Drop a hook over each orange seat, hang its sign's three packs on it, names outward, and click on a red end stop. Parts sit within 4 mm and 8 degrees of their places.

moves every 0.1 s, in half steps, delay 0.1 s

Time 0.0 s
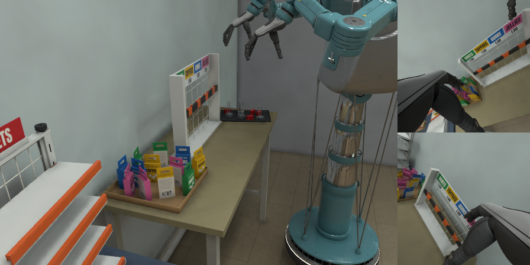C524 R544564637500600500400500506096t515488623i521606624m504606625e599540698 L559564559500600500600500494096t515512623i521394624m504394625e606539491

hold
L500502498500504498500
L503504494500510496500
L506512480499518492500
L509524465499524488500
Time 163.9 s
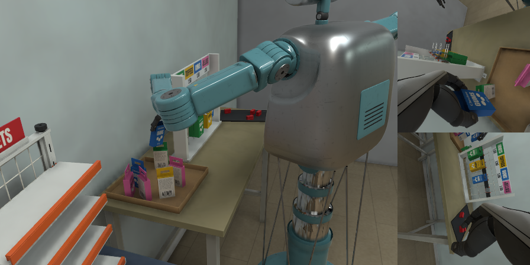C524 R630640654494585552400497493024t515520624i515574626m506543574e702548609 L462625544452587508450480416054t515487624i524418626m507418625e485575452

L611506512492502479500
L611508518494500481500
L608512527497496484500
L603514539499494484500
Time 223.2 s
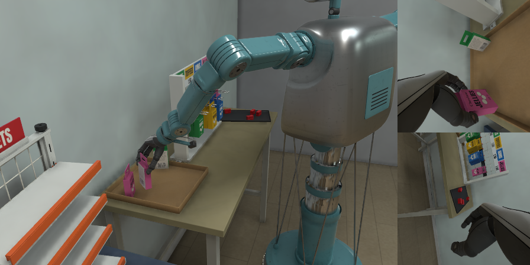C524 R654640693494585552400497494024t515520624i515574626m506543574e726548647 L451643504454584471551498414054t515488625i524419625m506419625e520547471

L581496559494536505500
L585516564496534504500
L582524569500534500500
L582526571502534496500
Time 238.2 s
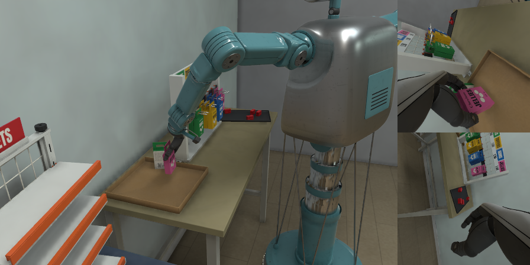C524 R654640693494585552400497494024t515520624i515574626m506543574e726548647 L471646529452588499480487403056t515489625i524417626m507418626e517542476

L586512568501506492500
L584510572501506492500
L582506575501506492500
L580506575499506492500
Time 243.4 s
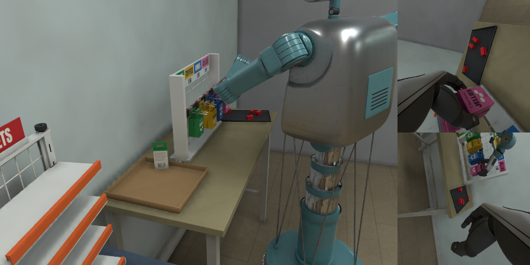C524 R654640693494585552400497494024t515520624i515574626m506543574e726548647 L530635656446584497475481405064t515493625i524413626m507413626e527597567

hold
Lt500501500
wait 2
L521496494
L541492486
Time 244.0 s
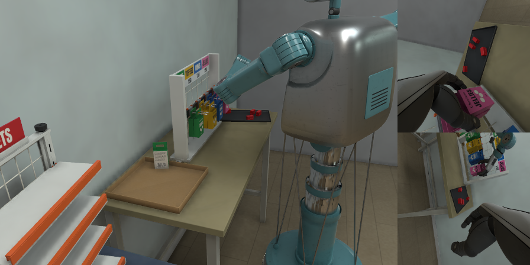C524 R654640693494585552400497494024t515520624i515574626m506543574e726548647 L530634655446584497475481405070t515496625i524411626m507410626e527597567

L558486479498498498500
L561484473495496494500
L547480468489492483500
L528478460484488475500
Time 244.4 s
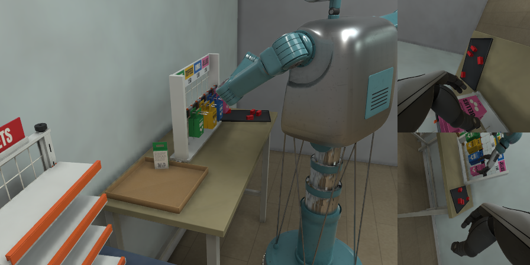C524 R654640693494585552400497494024t515520624i515574626m506543574e726548647 L542632650449586494476479405070t515496625i524411626m507410626e529599568

L506474450485486469500
L491472439487486467500e473498469
L478470426489488465500
L471470415491488465500
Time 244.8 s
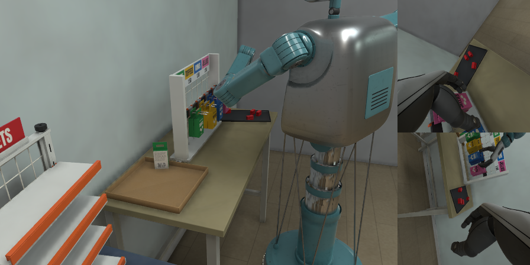C524 R654640693494585552400497494024t515520624i515574626m506543574e726548647 L544626639471594481480475405070t515496625i524411626m507410626e527599564

L464470409493490467500
L458470404497490470500
L457472400500490472500
L457476400502490476500
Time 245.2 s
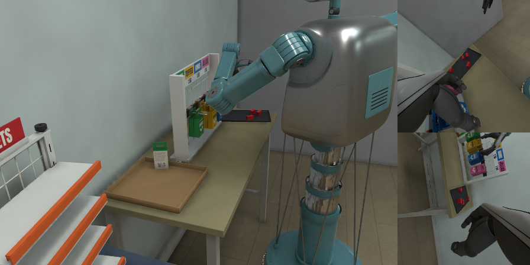C524 R654640693494585552400496494024t515520624i515574626m506543574e726548647 L537620619495597477482477405070t515496625i524411626m507410626e519601549

L457478400504492480500
L457480400507494485500
L457482398509494487500
L457482398507492491500e501480376
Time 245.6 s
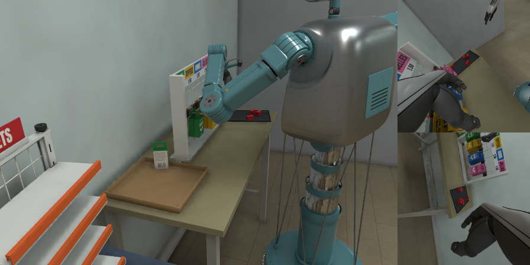C524 R654640693494585552400496494024t515520624i515574626m506543574e726548647 L528615598510598482484484403070t515496625i524411626m507410626e514601525

L457484398506494495500e511474376
L459486398508496497500e521468375
L459488398508496499500e536472383
L457488400508496503500e551490404
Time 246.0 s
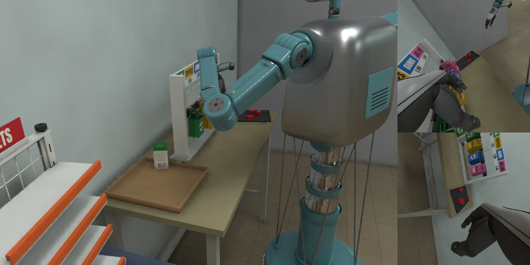C524 R654640693494585552400496494024t515520624i515574626m506543574e726548647 L520612576514598489488491401070t515496625i524411626m507410626e516596498

L459490400508496505500e563512427
L459494400507496509500
L459496400505498512500
L460498404505498512500
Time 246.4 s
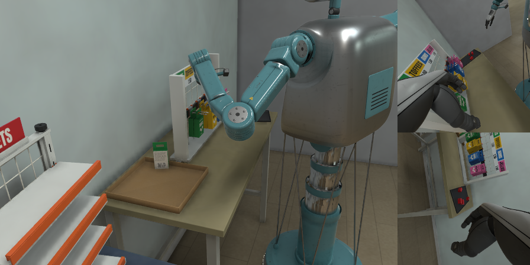C524 R654640693494585552400496494024t515520624i515574626m506543574e726548647 L511610556510599497490498400070t515496625i524411626m507410626e528597481

L468500425505500512500
L478502450503500512500e534508483
L488502475e517498485
L495502492500500504500
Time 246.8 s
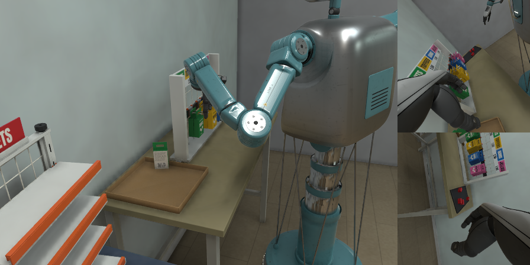C524 R654640693494585552400497494024t515520624i515574626m506543574e726548647 L505609542501600500491500400070t515496625i524411626m507410626e539601476

hold
hold
B500501501
B499503505
B496508512
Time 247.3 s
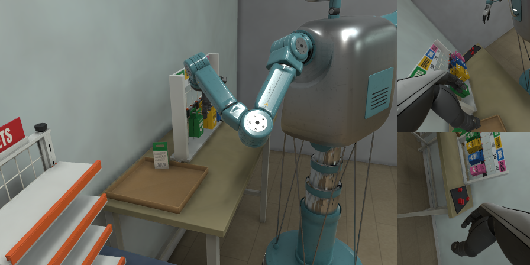C524 R654640693494585552400497494024t515520624i515574626m506543574e726548648 L504610541500600500490500400070t515496625i524411626m507410626e540600475

L500500498 B493514522
B490520532
B488525541
B485530549
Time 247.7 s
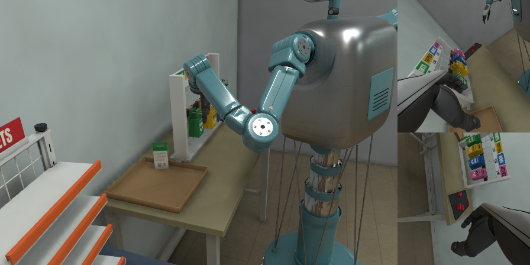C524 R643640689491585552401496488024t515520624i515574626m506543574e717548648 L503609528500600500497500400070t515496625i524411626m507410626e542600464

B483534556
B481538562
B479541568
B477543573
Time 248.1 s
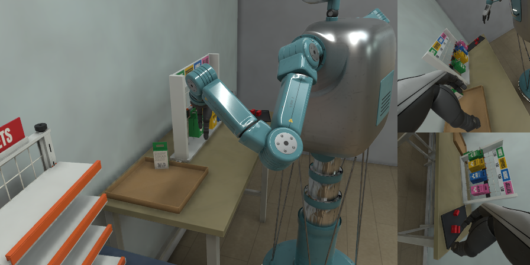C524 R614640675482585549404497472024t515520624i515574626m506543574e694548646 L503610493500600500513500401070t515496625i524411626m507410626e552600436

B475546576
B474547579
B474548580
B474548581
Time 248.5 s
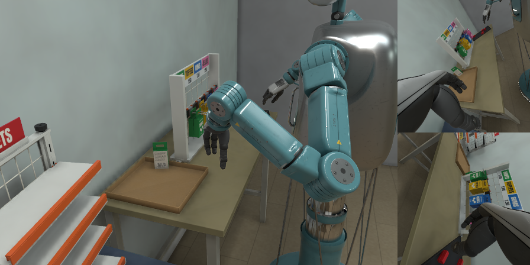C524 R580640647472585544413497450024t515520624i515574626m506543574e664548638 L512610445500600500536500407070t515496625i524411626m507410626e574600401

B475548580
B475547578
B476545575
B477543572
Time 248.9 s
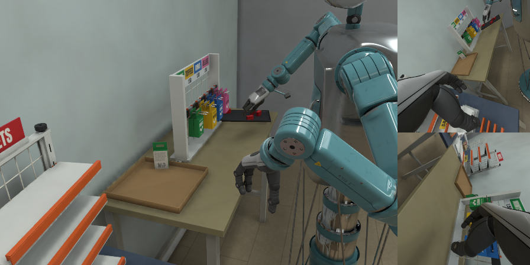C524 R550640611462585536428497431024t515520624i515574626m506543574e634548622 L534610398500600500557500418070t515496625i524411626m507410626e604600371

B479540567
B481536560
B484532553
B487528546
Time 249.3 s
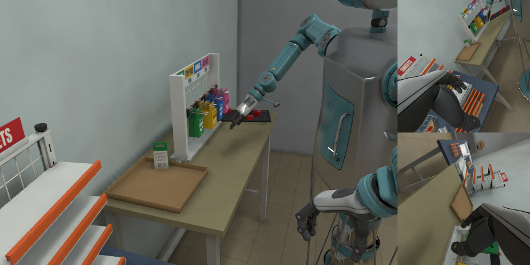C524 R534640575455585527443497418024t515520624i515574626m506543574e613548604 L561610363500600500573501431070t515496625i524411626m507410626e635600351

B489523538
B491517529
B494512519
B497506510
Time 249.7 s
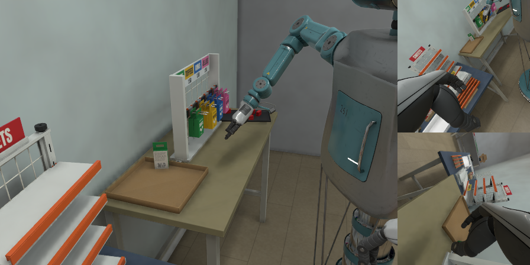C524 R527640553452585522454497411024t515520624i515574626m506543574e603548591 L580610346499600500580501441070t515496625i524411626m507410626e655600343

hold
hold
hold
hold
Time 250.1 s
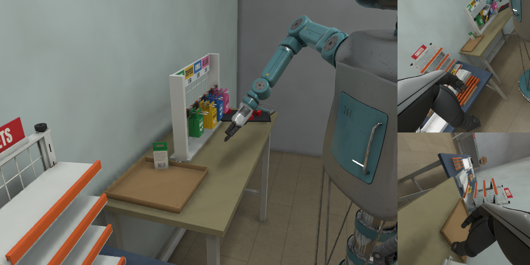C524 R526640550452585521455497411024t515520624i515574626m506543574e602548589 L583610344500600500581500442070t515496625i524411626m507410626e658600342

hold
Rt500499500i500501500m500500501
Rt500493501i501509501m499501511
Rt500481501i502520501m499513533
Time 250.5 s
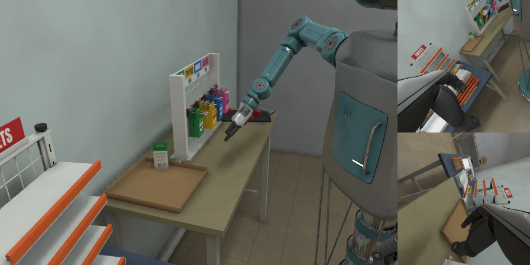C524 R527640550452585521455497411024t515519624i515574626m506543574e602548589 L583610344500600500581500442070t515496625i524411626m507410626e658600342

Rt500473499i505526499m498542547
Rt500475498i507522498m500555539
Rm501545518
Ri504506499m502528503
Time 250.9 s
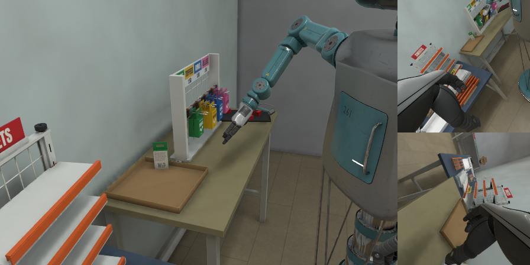C524 R527640550452585521455497411079t515494625i520600626m505578623e602548589 L583610344500600500581500442070t515496625i524411626m507410626e658600342

Rm501513499
hold
hold
hold
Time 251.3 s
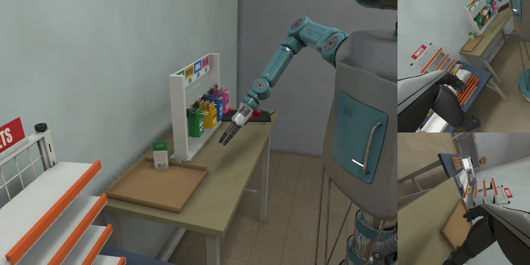C524 R527640550452585521455497411096t515488623i524605625m506605625e602548589 L583610344500600500581500442070t515496625i524411626m507410626e658600342

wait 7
R492498499498506500500t500506501i500498500m500497500
R480496498494514501500t500512501i500492500m500492500
R456496494490522505500t500514501i500489500m500488500
R433494490487528507500t500506500m500488500
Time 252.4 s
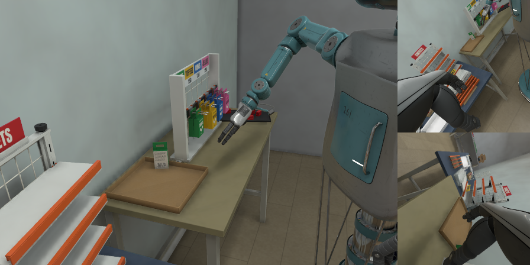C524 R525640550453585521451495413093t515494624i523600626m506603625e601548589 L583610344500600500581500442070t515496625i524411626m507410626e658600342

R415494489486532505500t500505500i500498499m500495500
R405494490486534505500t500502500i501500500
R399494489486534505500t500507500i500497500m500499500
R394492491486534505500t500501500i500497500m500497500
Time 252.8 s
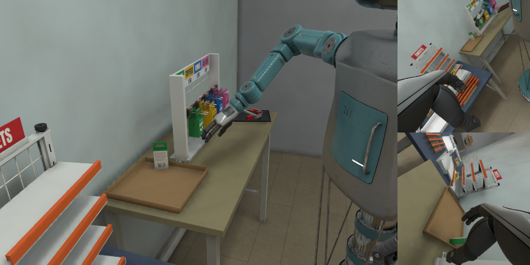C524 R508639548454586523433484427075t515502624i524593625m506593625e593557588 L583610344500600500581500442070t515496625i524411626m507410626e658600342

R392488497486534505500t500504500m500498500
R391486503484534503500t500498500m500498500
R391484507484534501500
R394484513482534498500e434534456
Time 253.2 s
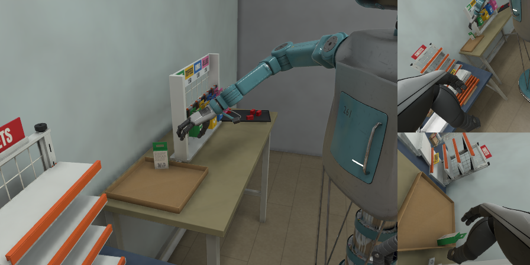C524 R486637547459588525418476448070t515506624i524590625m506591625e583572582 L583610344500600500581500442070t515496625i524411626m507410626e658600342

R400484519482532496500e432522454
R407486526482532496500e434514452
R423498529483530492500e440512451
R439508531483528490500
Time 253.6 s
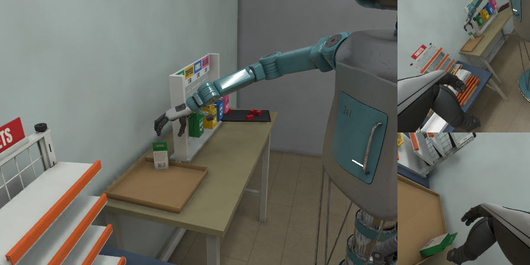C524 R465634551467592522408474472071t515504624i524590625m506590625e569577573 L583610344500600500581500442070t515496625i524411626m507410626e658600342

R460518523487522493500
R479524514490516495500
R491516507496510498500
R498506504
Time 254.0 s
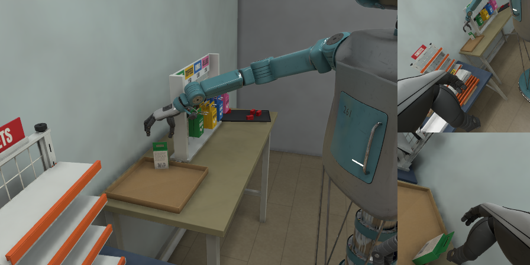C524 R457638555476596516403478490071t515504624i524590625m506590625e560580564 L583610344500600500581500442070t515496625i524411626m507410626e658600342

R500500500500500500500
hold
hold
hold
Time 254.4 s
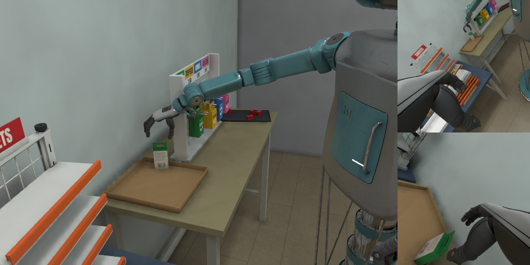C524 R456639556477596516403478492071t515504624i524590625m506590625e560580563 L583610344500600500581500442070t515496625i524411626m507410626e658600342

hold
hold
R500500502
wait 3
R500516500
R500534500
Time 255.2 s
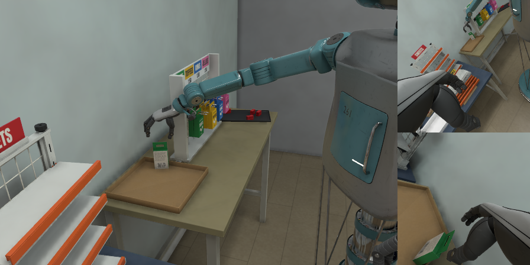C524 R456639556477596516403478492071t515504624i524590625m506590625e560580563 L583610344500600500581500442070t515496625i524411626m507410626e658600342

R500552498
R500560500
R500560500
R500550500t500503500i500496500m500497500
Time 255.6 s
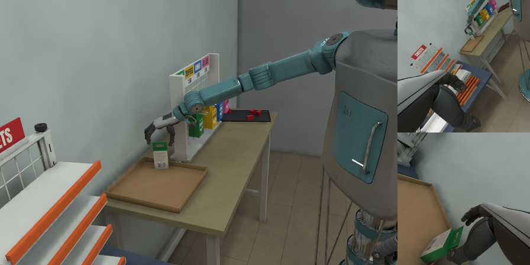C524 R456649556477596516403478492071t515504624i524590625m506590625e559584560 L583610344500600500581500442070t515496625i524411626m507410626e658600342

R500542500t500502500i500498500m500499500
R500532500502502500500t500506500i500496500m500497500
R500518500t500503500m500497500
Rt500504500i500497500
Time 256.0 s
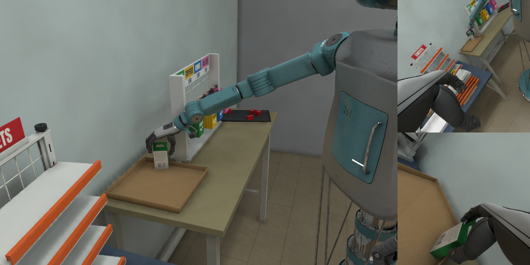C524 R457658556477596516403478492067t515506624i524587625m506589625e557588554 L583610344500600500581500442070t515496625i524411626m507410626e658600342

Rt500501500i500499500
Rt500503500i500498500
Rt500505500i500496500m500497500
Ri500494500m501495500
Rt500499500i500499500
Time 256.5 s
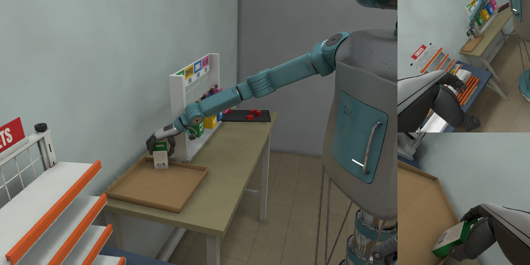C524 R457659556477596517403478493058t515511624i524583625m506585625e557589554 L583610344500600500581500442070t515496625i524411626m507410626e658600342

Rt499500500m501500500
Rt500505500i500498500m500499500
Rt500507500i500497500
hold
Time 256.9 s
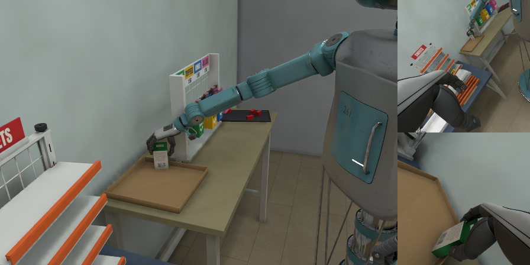C524 R457659556477596517403478493056t515511624i524582625m507583625e557589554 L583610344500600500581500442070t515496625i524411626m507410626e658600342

Rt501506500i500497500m499497500
hold
hold
R500482500
R500460500
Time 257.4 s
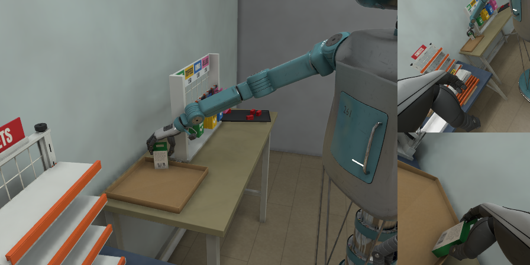C524 R457659556477596517403478493056t515512625i524582625m506583626e557589554 L583610344500600500581500442070t515496625i524411626m507410626e658600342

R506436497498510498500
R515422493496520496500e516470542
R533420487496528496500e524470546
R554430481498534496500e528476543
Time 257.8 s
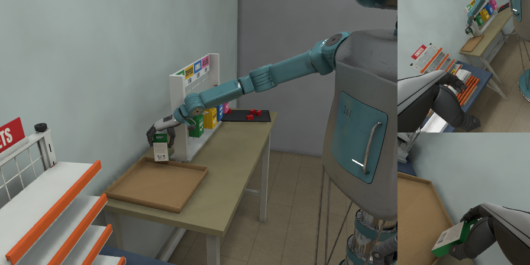C524 R458647555480596517402479500055t516512625i524582625m506583626e560584561 L583610344500600500581500442070t515496625i524411626m507410626e658600342

R574446476498538496500
R588458476500538496500
R598474476500538496500
R602484479502538498500
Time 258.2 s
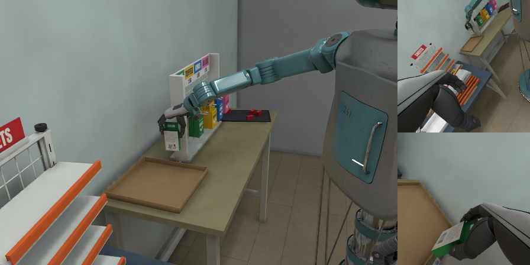C524 R473634551487597521405481525055t516512625i524582625m506583626e567580569 L583610344500600500581500442070t515496625i524411626m507410626e658600342

R602494485502538500500
R597498492502538500500
R590504504504538498500e513500509
R579508513504538498500
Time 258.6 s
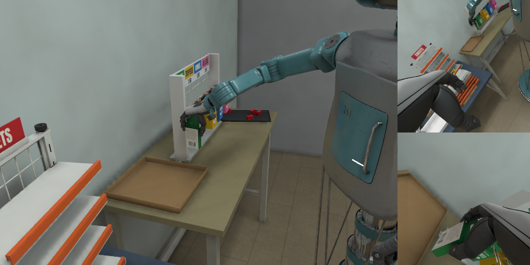C524 R494631548492597525416480550055t516512625i524582625m506583626e572580574 L583610344500600500581500442070t515496625i524411626m507410626e658600342

R567510520502538498500
R558510525502538498500
R547508532502540498500
R537506535500538498500
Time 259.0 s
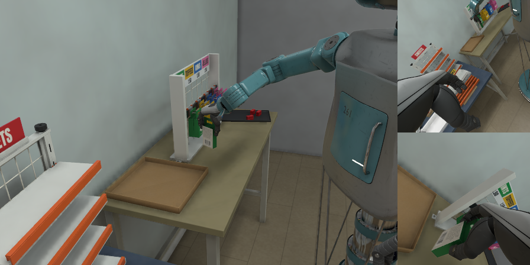C524 R509632552498596528433478571055t516512625i524582625m506583626e575581575 L583610344500600500581500442070t515496625i524411626m507410626e658600342

R529506537500538498500
R523506536500538498500
R517506536498538498500
R513504535498538500500e492492499
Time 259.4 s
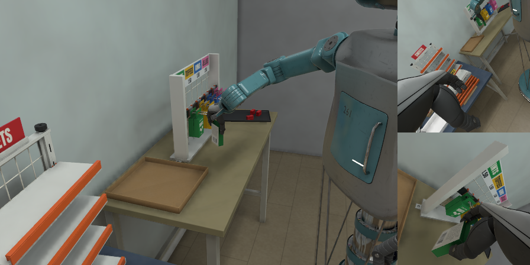C524 R516633559507596527455478587055t516512625i524582625m506583626e576582575 L583610344500600500581500442070t515496625i524411626m507410626e658600342

R509502535498538500500e482474500
R505500537498538500500e478466500
R501500534498538500500e478470498
R497502532498538500500e476476494
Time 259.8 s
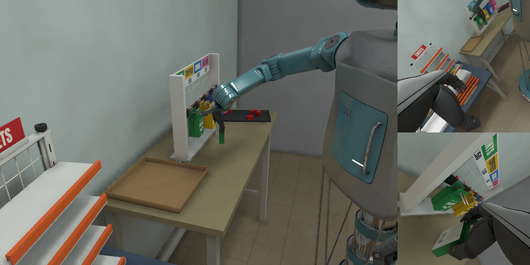C524 R518634567514596523481480596055t516512625i524582625m506583626e573578575 L583610344500600500581500442070t515496625i524411626m507410626e658600342

R493502530500538500500e473480488
R487500529502536500500e469484483
R480500526502536500500e466490477
R474500524502534500500e462496471
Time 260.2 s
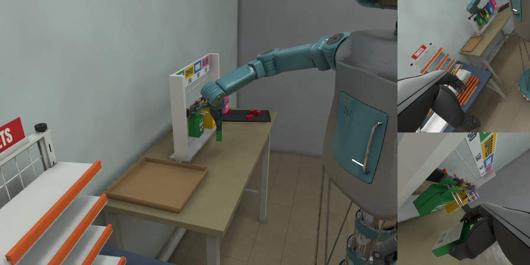C524 R517634573520596518508480598055t516512625i524582625m506583626e567573573 L583609344500600500581500442070t515496625i524411626m507410626e658600342

R472500520504528500500e465500469
R475500514504520500500t499505499m501498499e468502471
R485500507502510500500
hold
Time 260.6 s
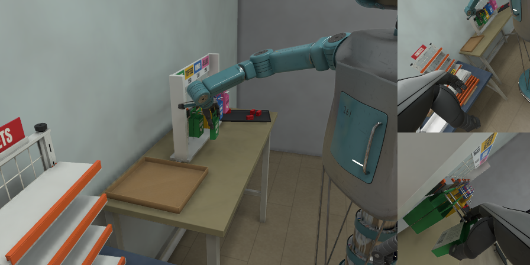C524 R512635577523596515529478593055t516512625i524582625m506583626e560573566 L583610344500600500581500442070t515496625i524411626m507410626e658600342

R500500500
hold
R498500500
R488498503502502502500
R475494508502504502500
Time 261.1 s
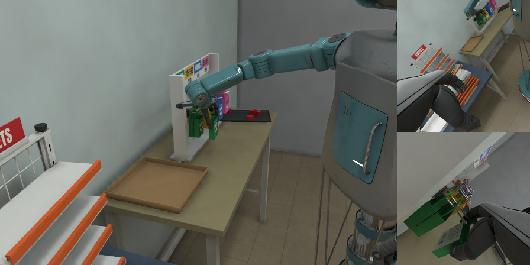C524 R511635578523596515530478593056t515512624i524582625m507583625e559573566 L583610344500600500581500442070t515496625i524411626m507410626e658600342

R473494510t501505500m499498500
R475498508
R479502508
R479502508
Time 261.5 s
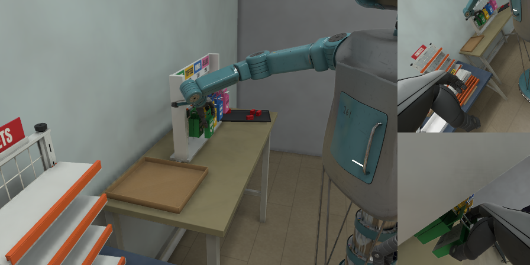C524 R506634579523596515532478592056t515512624i524582625m506583625e556573562 L583610344500600500581500442070t515496625i524411626m507410626e658600342

R479502506
R482502504
hold
R498500502
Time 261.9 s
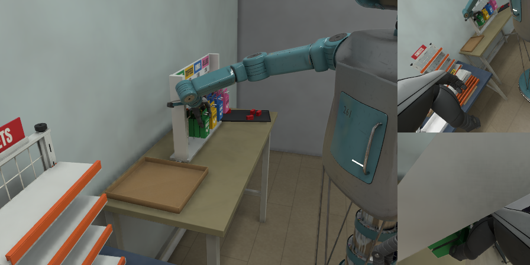C524 R502634581523596515532478592056t515512624i524582625m506583625e553574558 L583610344500600500581500442070t515496625i524411626m507410626e658600342

hold
hold
hold
Rt501504500m500499500
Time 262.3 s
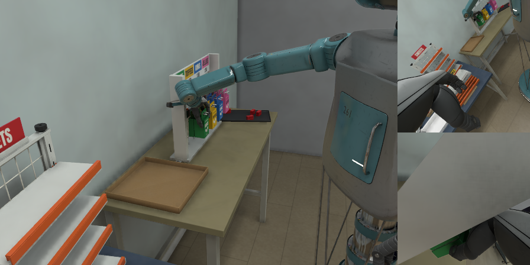C524 R502634581523596515532478592056t515512624i524582625m506583625e552574557 L583610344500600500581500442070t515496625i524411626m507410626e658600342

Rt500501500i500499500
Rt500499500i500501500m500501500
Rt500499500i500502500m500502500
Rt500498500i500503500m500503500
Rt500497500i500503500m500503500
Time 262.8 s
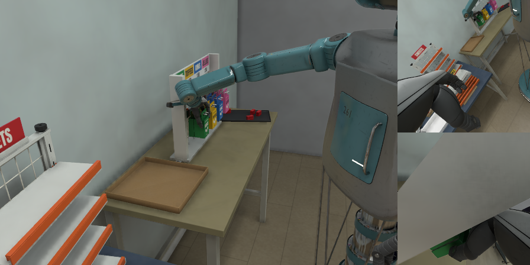C524 R502634581523596515532478592058t515510624i524583625m506584625e552574558 L583610344500600500581500442070t515496625i524411626m507410626e658600342

Rt500494500i500505500m500505500
hold
hold
hold
